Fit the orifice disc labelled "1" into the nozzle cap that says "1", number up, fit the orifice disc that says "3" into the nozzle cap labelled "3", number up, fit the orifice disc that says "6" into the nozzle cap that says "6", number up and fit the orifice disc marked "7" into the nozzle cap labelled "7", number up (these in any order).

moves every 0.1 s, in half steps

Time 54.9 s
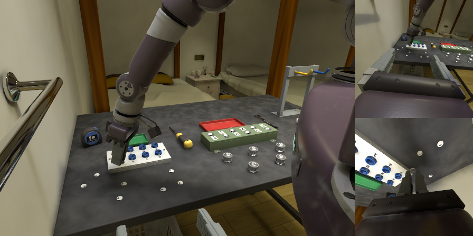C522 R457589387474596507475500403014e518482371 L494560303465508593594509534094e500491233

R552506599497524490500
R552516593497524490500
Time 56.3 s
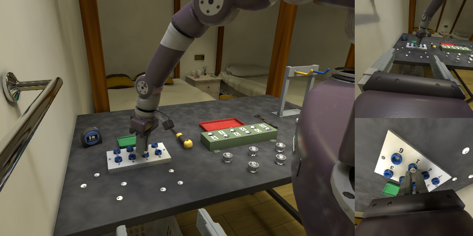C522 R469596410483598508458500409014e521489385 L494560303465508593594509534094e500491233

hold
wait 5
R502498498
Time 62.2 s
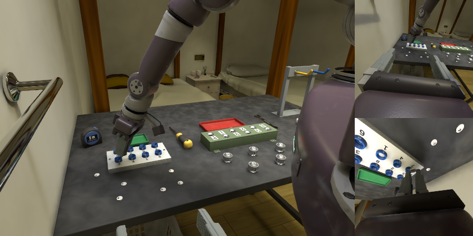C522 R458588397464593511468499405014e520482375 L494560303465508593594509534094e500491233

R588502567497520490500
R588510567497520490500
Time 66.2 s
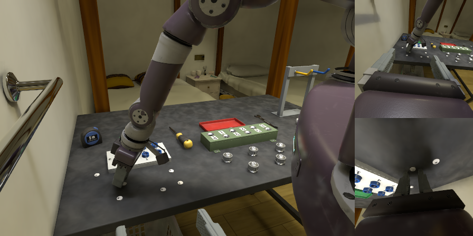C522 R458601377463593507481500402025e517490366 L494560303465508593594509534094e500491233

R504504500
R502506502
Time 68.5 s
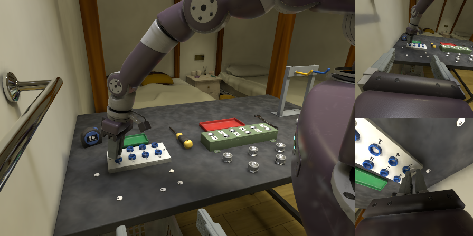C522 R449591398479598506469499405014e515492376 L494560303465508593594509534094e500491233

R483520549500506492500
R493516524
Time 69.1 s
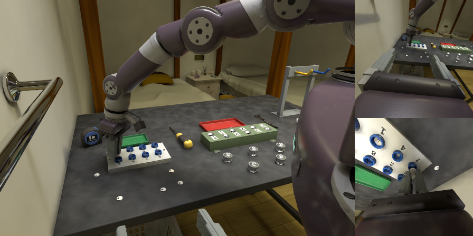C522 R448594402482598506467500406014e514503379 L494560303465508593594509534094e500491233

hold
hold
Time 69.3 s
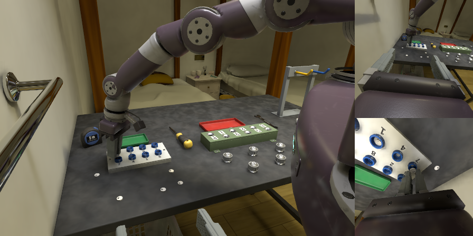C522 R448594402482598506467500406014e514503379 L494560303465508593594509534094e500491233

R504502500
R506508500
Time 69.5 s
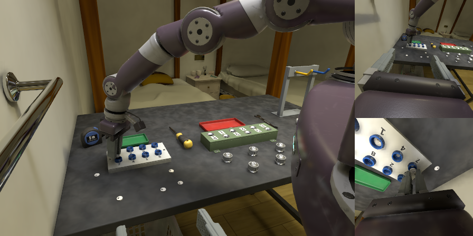C522 R448595402482598506467500406014e514503379 L494560303465508593594509534094e500491233

R504508502
R502504502
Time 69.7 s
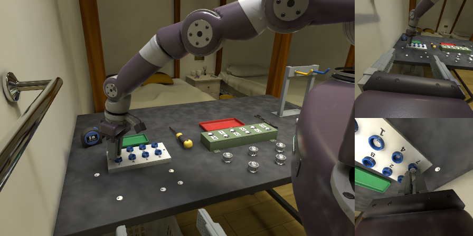C522 R448596402482598506467500406014e514504379 L494560303465508593594509534094e500491233

hold
R502500500
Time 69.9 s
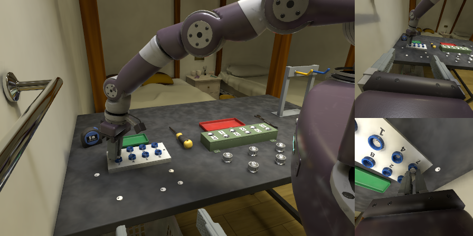C522 R448596402482598506467500406014e514504379 L494560303465508593594509534094e500491233

hold
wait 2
R502498500500500500511
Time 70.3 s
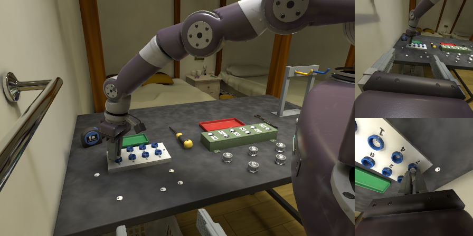C522 R448596402482598506467500406014e514504379 L494560303465508593594509534094e500491233

hold
hold
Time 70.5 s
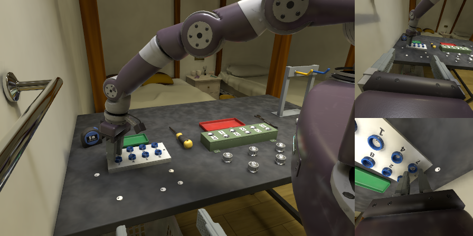C522 R448596402482598506467500406025e514505379 L494560303465508593594509534094e500491233

hold
hold
hold
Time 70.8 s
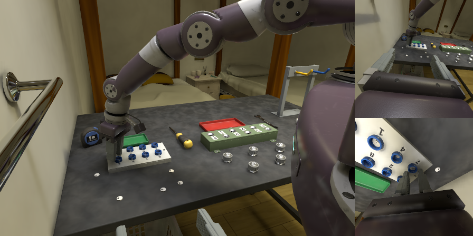C522 R448596402482598507467500406025e514505379 L494560303465508593594509534094e500491233

R491484487502496506500
R474474469505492514500
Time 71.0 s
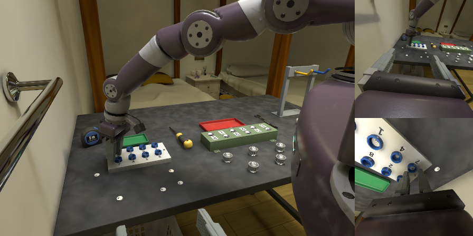C522 R447595401481598507468500405025e514503378 L494560303465508593594509534094e500491233

R455490447505488520500
R444514433505486522500
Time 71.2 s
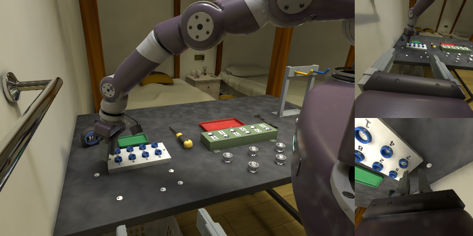C522 R442594396474596508472500404025e513501375 L494560303465508593594509534094e500491233

R455532445505488520500
R472536468503492516500
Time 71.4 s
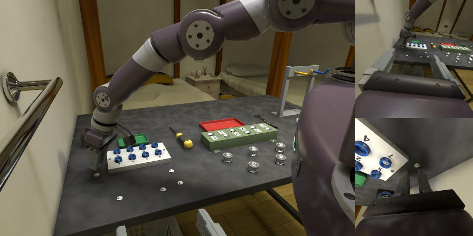C522 R436597389467594509476500403025e513505371 L494560302465508593594509534094e500491233

R489524487
R498508496500498504500
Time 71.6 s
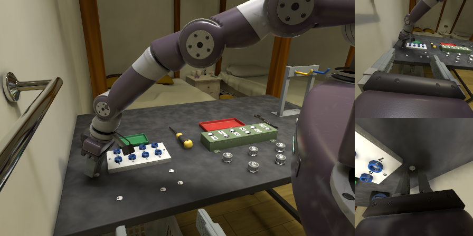C522 R435600387464593508478500403025e513509370 L494560303465508593594509534094e500491233

hold
hold
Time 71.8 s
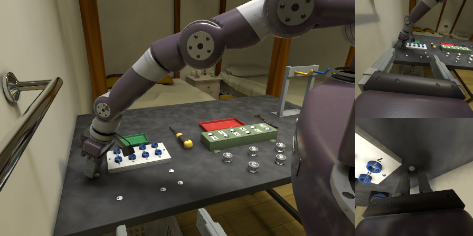C522 R435600387463592508478500402025e513509370 L494560303465508593594509534094e500491233

R504498502
R504502504
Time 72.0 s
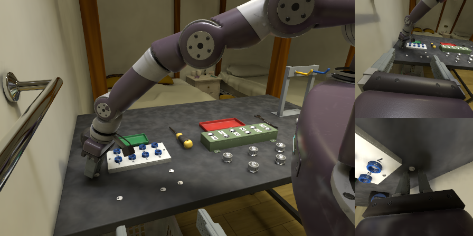C522 R435600387463592508478500402025e513509370 L494560303465508593594509534094e500491233

R506506504
R506506504
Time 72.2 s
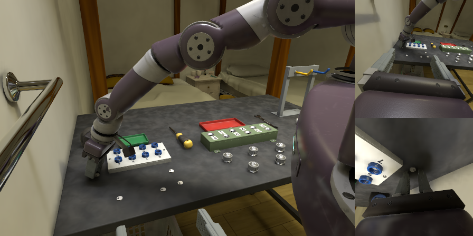C522 R435601387463592508478500402025e513509370 L494560303465508593594509534094e500491233

R504506502
R502506500
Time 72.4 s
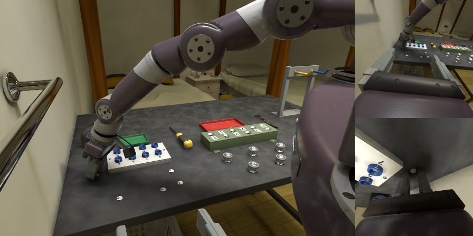C522 R435602388463592508478500402025e513510370 L494560303465508593594509534094e500491233

R504506500
R502498500
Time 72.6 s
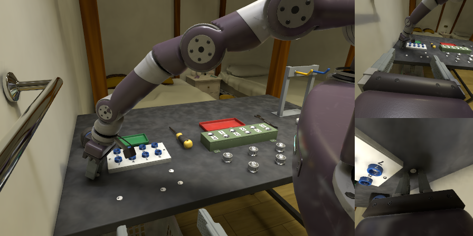C522 R435602388463592508478500402025e513511370 L494560303465508593594509534094e500491233

hold
hold
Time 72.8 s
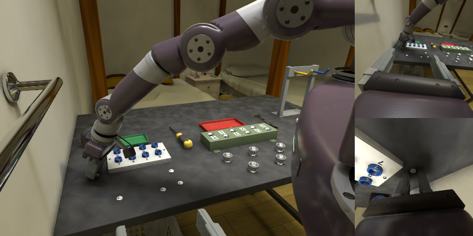C522 R435602388463593508478500402025e513510370 L494560303465508593594509534094e500491233

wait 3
R504498502
R504500502500500500475
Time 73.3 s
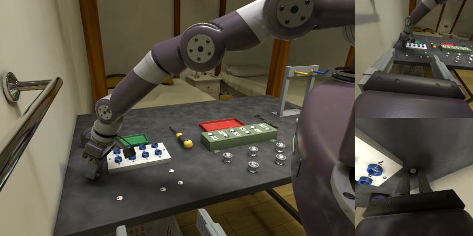C522 R435602388463592508478500402025e513510370 L494560303465508593594509534094e500491233

hold
hold
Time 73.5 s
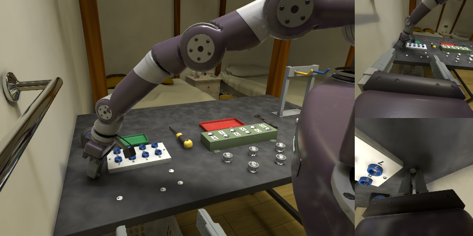C522 R435602388463592508478500402014e513510370 L494560302465508593594509534094e500491233

hold
R504496502
R508478504500502498500
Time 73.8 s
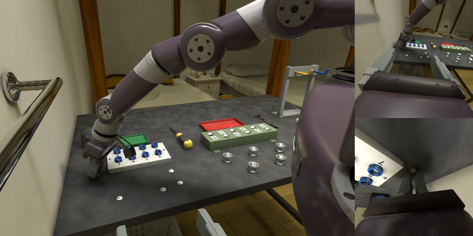C522 R435602388463593508478500402014e513510370 L494560303465508593594509534094e500491233

R513456509
R530442526498506494500
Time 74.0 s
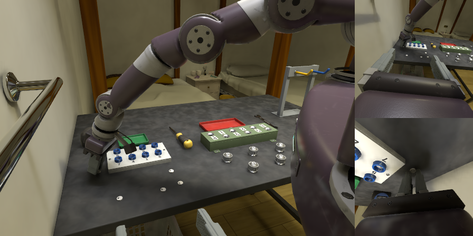C522 R436598389464593509477500403014e513504371 L494560303465508593594509534094e500491233

R549440545498510492500
R562448558497514490500
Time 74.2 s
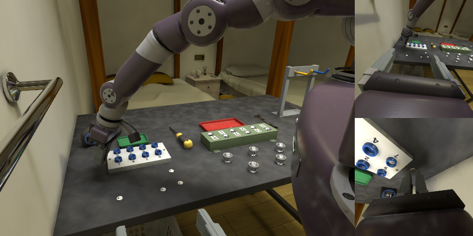C522 R441592393466594509474500403014e514496373 L494560302465508593594509534094e500491233

R570464564497516490500
R574478568497518490500
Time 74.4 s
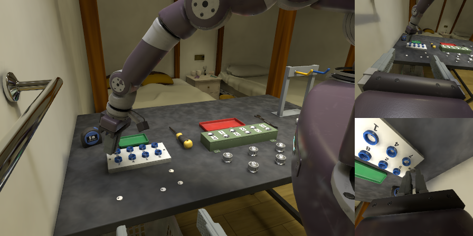C522 R448588400470595510468500405014e517489377 L494560303465508593594509534094e500491233

R574486570497518490500
R574496570497520490500
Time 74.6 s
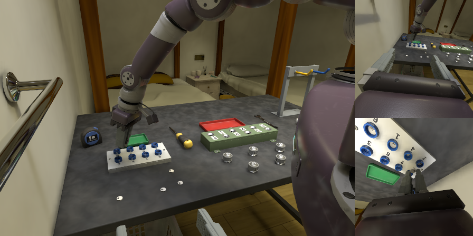C522 R456587407473596511462500407014e519486381 L494560303465508593594509534094e500491233

R574504568495520490500
R574514568496520492500
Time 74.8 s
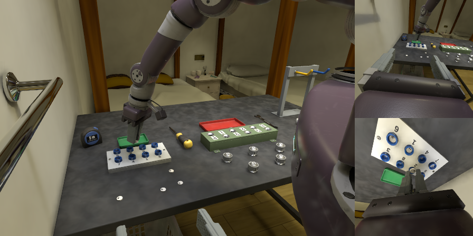C522 R463587414477597511456500410014e522484386 L494560303465508593594509534094e500491233

R570524564498518492500
R555530549498514494500
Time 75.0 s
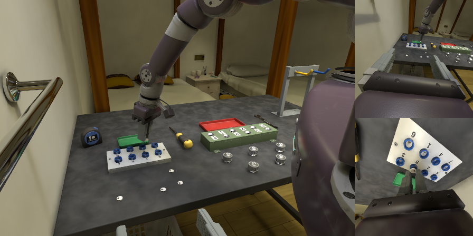C522 R471590421481597511450500414014e524485390 L494560303465508593594509534094e500491233

R534528532498510496500
R517518513
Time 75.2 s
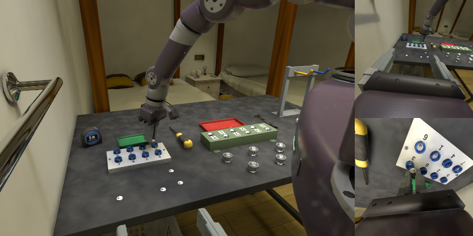C522 R474593425483598510446499416014e525488393 L494560303465508593594509534094e500491233

R506504504
hold
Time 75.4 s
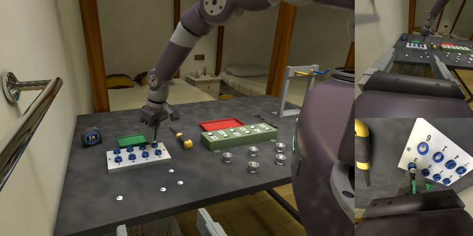C522 R475594426483598511446500416014e526488393 L494560303465508593594509534094e500491233

hold
R504506502
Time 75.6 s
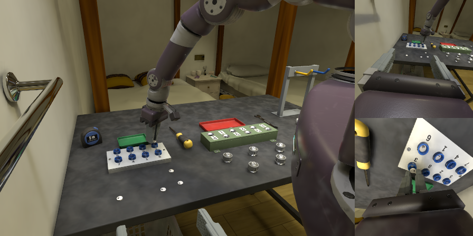C522 R475594426483598511446500416014e526488393 L494560303465508593594509534094e500491233

R504512504
R504510504
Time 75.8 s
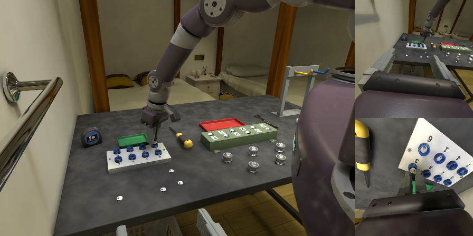C522 R475596426483598511446500416014e526489394 L494560303465508593594509534094e500491233

R500502502
hold
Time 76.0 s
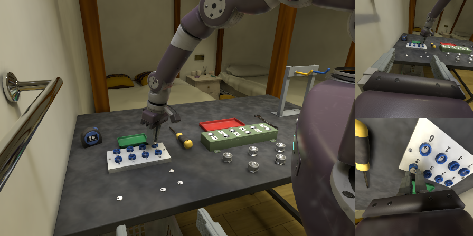C522 R475596426483598511446500416014e526490394 L494560303465508593594509534094e500491233

hold
hold
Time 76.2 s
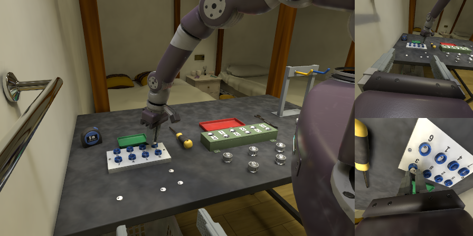C522 R475596426483598511446500416014e526490394 L494560303465508593594509534094e500491233

R502500500500500500511
hold
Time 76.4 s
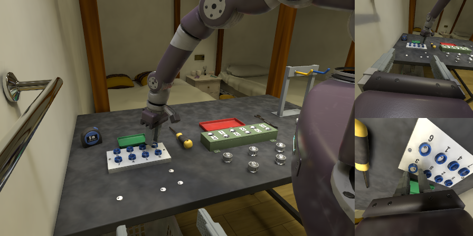C522 R475596426483598511446500416025e526490394 L494560303465508593594509534094e500491233

hold
hold
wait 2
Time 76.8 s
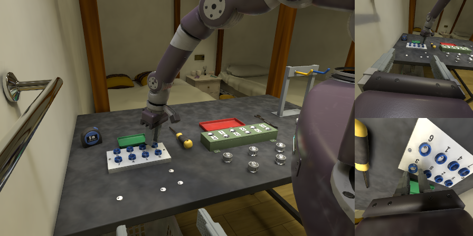C522 R475596426483598511446500416025e526490394 L494560303465508593594509534094e500491233

R502474500
R502446500502500504525
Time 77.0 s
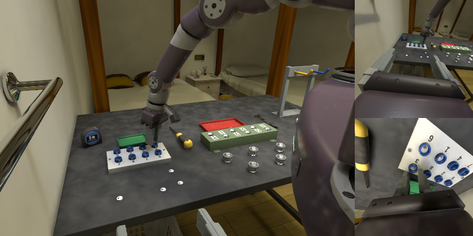C522 R475595426483598511446500416025e526489394 L494560303465508593594509534094e500491233

R508418496506500508500
R515404491507502510500
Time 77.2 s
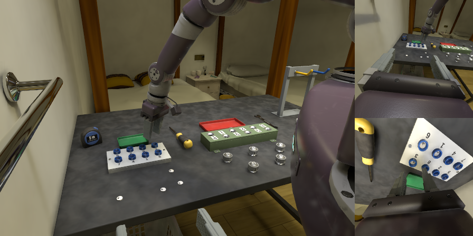C522 R476586426480597513446500416050e527480392 L494560303465508593594509534094e500491233

R519412489507502510500
R517436489504500508500
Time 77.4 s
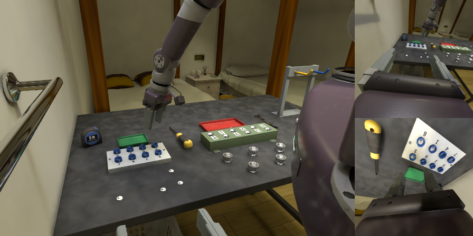C522 R478577425476596516445500416050e531471390 L494560303465508593594509534094e500491233

R512464493502500506500
hold
